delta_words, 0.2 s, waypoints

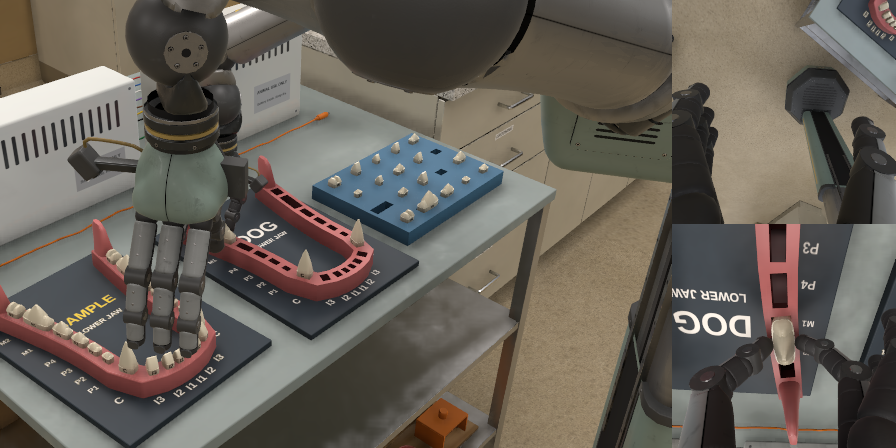R -151 819 1250, 2 100 -2, -53 -1 -85, 20, tips 0 -19 145, 23 89 139, 0 18 147, -23 89 139. L -107 480 641, 0 100 0, 18 0 98, 126, tips 0 76 145, 23 -74 147, 0 -74 147, -23 -74 147. Base. Camera 882, 3 54 84, 100 -5 0

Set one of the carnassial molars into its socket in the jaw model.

R up 5 open 4t500497500i500500500m500503500r500500500 L right 0 tipaway 0 B500500500
